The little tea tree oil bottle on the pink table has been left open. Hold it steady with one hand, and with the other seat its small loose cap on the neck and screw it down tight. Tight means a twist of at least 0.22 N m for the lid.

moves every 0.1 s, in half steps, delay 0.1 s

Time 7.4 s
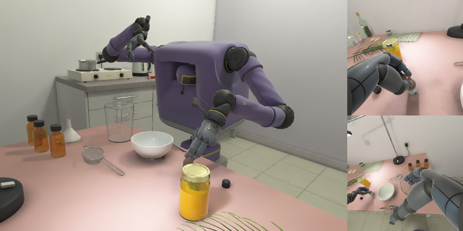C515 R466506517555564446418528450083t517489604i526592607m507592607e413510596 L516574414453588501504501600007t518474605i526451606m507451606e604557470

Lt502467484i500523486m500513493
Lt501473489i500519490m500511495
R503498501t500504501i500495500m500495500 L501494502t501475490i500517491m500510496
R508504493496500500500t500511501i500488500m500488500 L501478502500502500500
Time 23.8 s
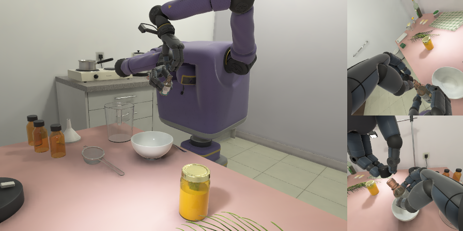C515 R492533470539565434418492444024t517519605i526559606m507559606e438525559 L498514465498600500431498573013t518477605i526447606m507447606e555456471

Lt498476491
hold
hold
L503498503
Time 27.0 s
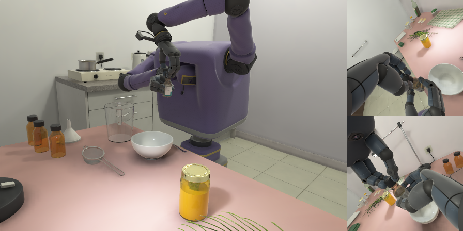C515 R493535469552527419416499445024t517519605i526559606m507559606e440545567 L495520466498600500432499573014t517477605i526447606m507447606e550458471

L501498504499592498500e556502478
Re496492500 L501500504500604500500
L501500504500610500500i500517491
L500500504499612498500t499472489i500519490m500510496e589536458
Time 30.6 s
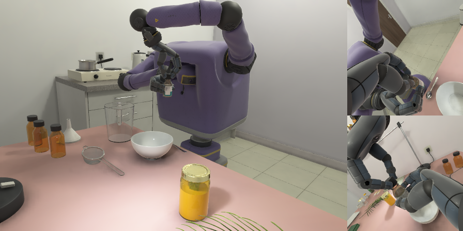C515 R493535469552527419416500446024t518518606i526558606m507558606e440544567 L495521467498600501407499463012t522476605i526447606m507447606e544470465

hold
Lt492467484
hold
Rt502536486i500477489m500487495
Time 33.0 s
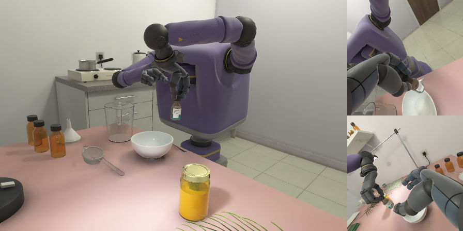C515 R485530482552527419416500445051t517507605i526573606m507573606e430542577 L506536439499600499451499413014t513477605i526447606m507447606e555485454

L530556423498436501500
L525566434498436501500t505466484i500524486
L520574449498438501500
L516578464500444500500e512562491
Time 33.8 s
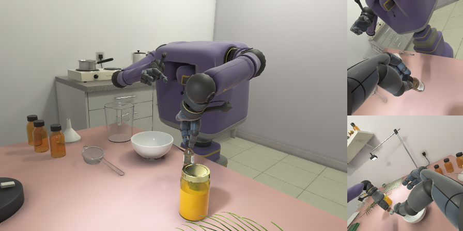C515 R484530483553527419416500445051t517507605i526573606m507573606e429542578 L515565415500600499533499405013t516476605i526447606m507447606e563508448

L500514504
L500504504498500501500
hold
hold
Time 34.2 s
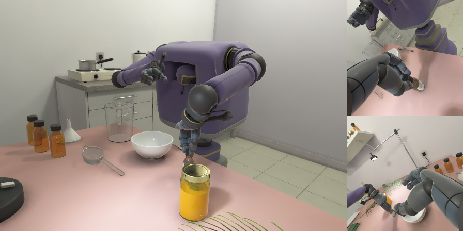C515 R484530483553527419416500445051t517507605i526573606m507573606e429542578 L515570414500600499537499407013t516476605i526447606m507447606e563510448

hold
hold
Lt504467485m500513494
L500494504
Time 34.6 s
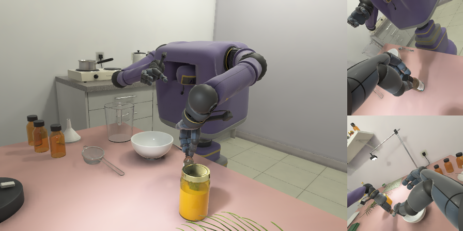C515 R484530483553527419416500445051t517507605i526573606m507573606e429542578 L515570415500600499537499407013t516476605i526447606m507447606e563510448

hold
Lt502472489i500519490m500510496
Lt501476491i500517491m500509496
hold
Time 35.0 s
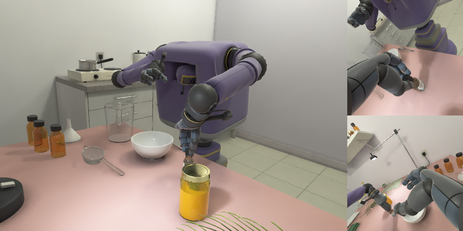C515 R484530483553527419416500445051t517507605i526573606m507573606e429542578 L515570415500600499537499407013t517476605i526447606m507447606e563510448

hold
L502500506502500499500
L502504506504500499500
L500506504
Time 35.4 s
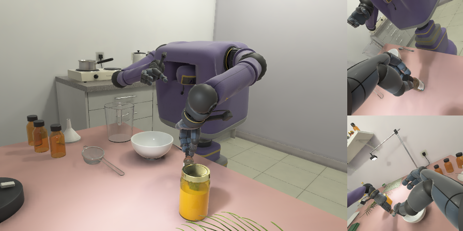C515 R484530483553527419416500445051t517507605i526573606m507573606e429542578 L515570415500600500537499407014t517477605i526447606m507447606e563510448

L500506504
L501506504
L501496504t501475490
Lt502472489i500519490m500510496
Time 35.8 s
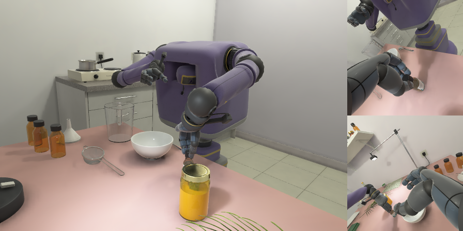C515 R484530483552527419416499445051t517507605i526573606m507573606e429542578 L515572415500600501537500407014t517477605i526448606m507447606e561512448

hold
hold
Lt501472489
hold
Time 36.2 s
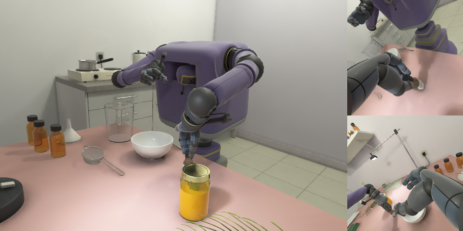C515 R484530483552527419416500445051t517507605i526573606m507573606e429542578 L515572415501600501537500407014t517477605i526448606m507448606e561512448

Lt501475491i500517491m500509496
Lt500488497i500508497m500504499
Lt500501500i500499500m500499500
Lt500502500i500497500m500497500
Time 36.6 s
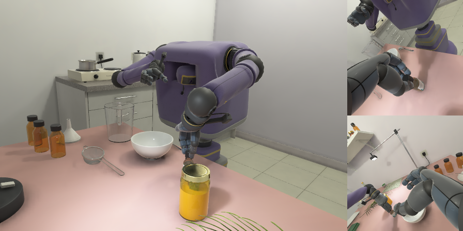C515 R484530483553527419416500445051t517507605i526573606m507573606e429542578 L515572415501600501537500407015t517478605i526447606m507447606e561512448

Lt500504500i500495500m500495500
Lt500511500i500487500m500487500
Lt500517499i500483500m500480499
Lt500512500m500485500
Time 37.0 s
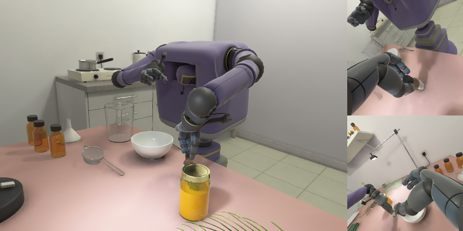C515 R484530483553527419416500445051t517507605i526573606m507573606e429542578 L515572415501600501537500407031t517485606i526438606m507438606e561512448

Lt499505500m500492500
hold
hold
L500482506t500499500
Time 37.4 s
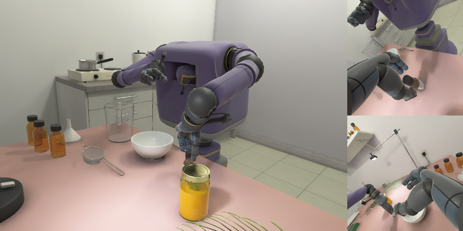C515 R484530483553527419416500445051t517507605i526573606m507573606e429542578 L515572415501600501537500407050t516493605i526427606m507427606e561512448

L499460509498500501500
L503446514493500503500
L509442522486500508500
L513442527481500512500
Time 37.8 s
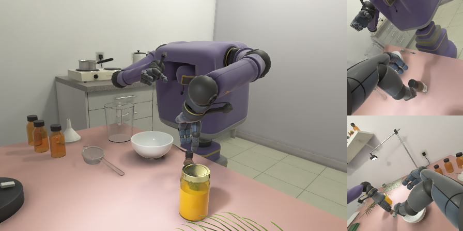C515 R484530483553527419416500445051t517507605i526573606m507573606e429542578 L515564416499600497537498407050t516493605i526427606m507427606e566508447

L517442532479500513500e584458505
L525446540477500513500e591462511
L525454542477500513500
L523466536483500511500
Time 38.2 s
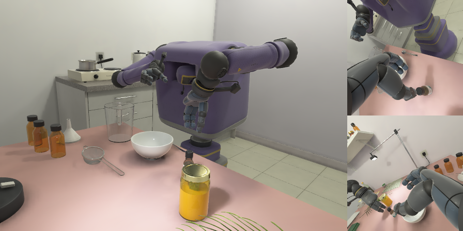C515 R484530483553527419416500445051t517507605i526573606m507573606e429542578 L519553423490598481538486408050t516493605i526427606m507427606e586498448

L513478523490500506500
hold
L500496504
hold
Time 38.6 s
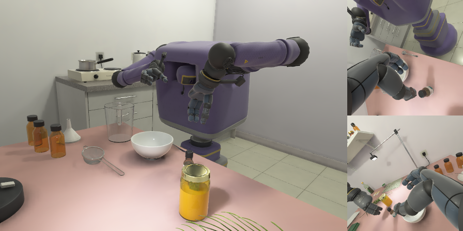C515 R484530483553527419416500445051t517507605i526573606m507573606e429542578 L521549426486596474539481410050t516493605i526427606m507427606e596497450

hold
hold
hold
hold
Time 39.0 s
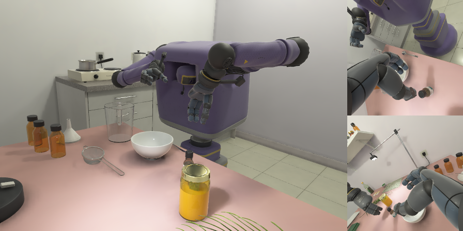C515 R484530483553527419416500445051t517507605i526573606m507573606e429542578 L521549426486596475539482410050t516493605i526427606m507427606e595497450

hold
hold
hold
hold
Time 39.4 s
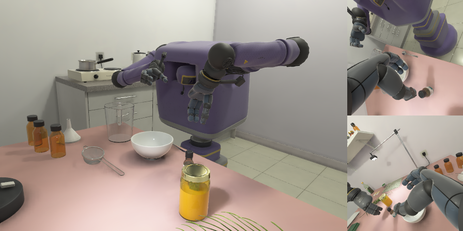C515 R484530483553527419416500445051t517507605i526573606m507573606e429542578 L521549426486596475539482410050t516493605i526427606m507427606e595497450

done
